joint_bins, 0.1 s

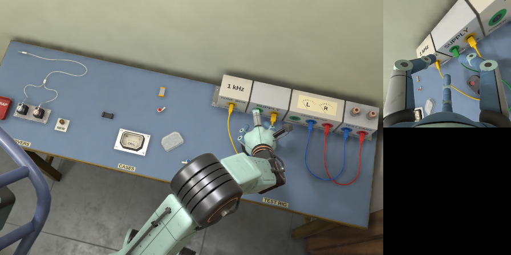R joints 34 27 119 -73 -46 -157, 519 -176 118, 76 25 -60, -50 -36 -79, 51, tips 0 -33 146, 29 17 146, -29 17 147. Torso joints 234. Base. Camera 35 -135 1323, 31 11 -94, 34 -94 1

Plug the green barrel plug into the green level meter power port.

134 126 129 111 121 126 91 128 128 128 128 128 128 128 128 128 128 128 128 128
